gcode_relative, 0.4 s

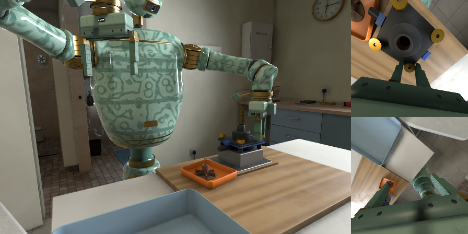R 413 -190 337, 0 0 -100, -64 -77 0, 110. L 439 288 118, 1 0 -100, -44 90 0, 30. Base. Camera 946 -285 309, -88 44 -17, 45 89 -2

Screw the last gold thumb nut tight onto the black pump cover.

T2 G91 G1 X0.0 Y0.3 Z0.3 A-0.1 B0.2 C46.9 S29.5
